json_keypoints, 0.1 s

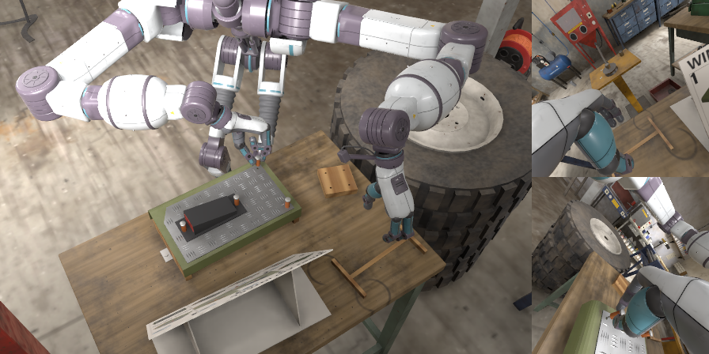R 506 164 120, 25 23 -94, -49 87 9, 0, tips 22 44 153, 25 72 155, 9 56 79. L 706 506 205, -13 -12 -98, -72 -67 17, 68, tips 22 -13 153, 33 -102 155, 9 -102 154. Base. Camera 1430 372 1255, -60 -12 -79, -19 98 0
{"right": {"points": [476.0, 136.1, 233.0, 511.3, 155.5, 119.6, 501.6, 172.9, 121.3], "thumb": [21.6, 44.0, 153.1], "index": [24.6, 72.1, 154.7], "middle": [8.6, 56.1, 78.7]}, "left": {"points": [721.6, 520.3, 323.2, 674.6, 476.4, 212.7, 738.2, 535.9, 197.4], "thumb": [21.5, -13.2, 153.0], "index": [33.4, -102.2, 154.6], "middle": [9.3, -101.9, 154.1]}, "base": [0.0, 0.0, 0.000]}

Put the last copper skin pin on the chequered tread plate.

{"right": {"points": [475.7, 136.8, 228.4, 511.5, 155.4, 114.9, 501.8, 172.8, 116.5], "thumb": [23.2, 52.6, 150.8], "index": [26.1, 63.3, 152.8], "middle": [8.6, 56.1, 78.5]}, "left": {"points": [721.8, 520.2, 323.0, 674.7, 476.2, 212.5, 738.5, 535.8, 197.2], "thumb": [21.8, -13.3, 153.0], "index": [33.4, -102.0, 154.6], "middle": [9.3, -101.6, 154.0]}}
